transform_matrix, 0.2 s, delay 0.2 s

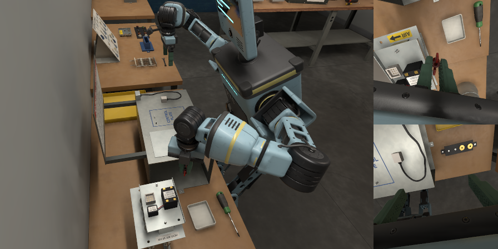R 364 -301 1142, -1 1 -100, 0 -100 -1, 110. L 444 337 1063, 0 0 -100, -88 48 0, 13. Base. Camera 618 822 1715, -24 -71 -66, -96 27 6
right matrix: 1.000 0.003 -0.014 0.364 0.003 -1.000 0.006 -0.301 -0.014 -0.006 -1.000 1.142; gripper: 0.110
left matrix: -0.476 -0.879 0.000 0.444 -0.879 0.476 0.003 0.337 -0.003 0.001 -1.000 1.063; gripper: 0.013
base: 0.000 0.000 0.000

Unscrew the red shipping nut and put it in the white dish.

right matrix: 1.000 0.002 -0.014 0.364 0.003 -1.000 0.005 -0.301 -0.014 -0.005 -1.000 1.142
left matrix: -0.404 -0.915 -0.008 0.364 -0.915 0.404 0.002 0.352 0.002 0.008 -1.000 1.019; gripper: 0.000
